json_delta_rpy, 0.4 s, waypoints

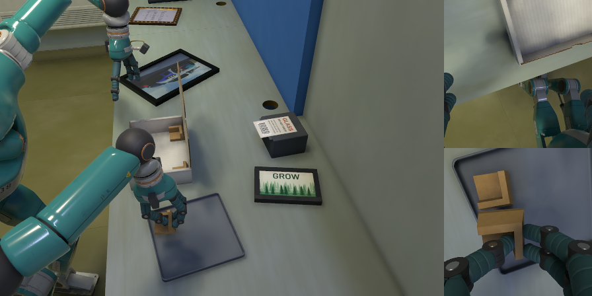R 579 -65 90, 16 4 -99, 95 28 16, 5, tips 0 -11 145, 12 12 146, -12 11 146. L 339 325 175, 0 -17 -98, 1 -98 17, 126, tips 0 75 145, 12 -74 147, -12 -74 147. Base. Camera 791 -537 787, -13 72 -69, 98 17 -1

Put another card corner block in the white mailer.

{"right": {"position": {"x": -76.4, "y": 93.9, "z": 39.3}, "rotation": {"roll": -0.8, "pitch": 2.4, "yaw": 28.0}, "grip": 0.00, "thumb": {"thumb_x": 0.0, "thumb_y": 7.6, "thumb_z": -3.4}, "index": {"index_x": 0.0, "index_y": -5.6, "index_z": -2.4}, "middle": {"middle_x": 0.0, "middle_y": -5.2, "middle_z": -1.9}}, "left": {"position": {"x": 0.0, "y": 0.1, "z": -0.1}}, "base": {"forward": 0.0, "left": -0.1, "turn_left": 0.0}}
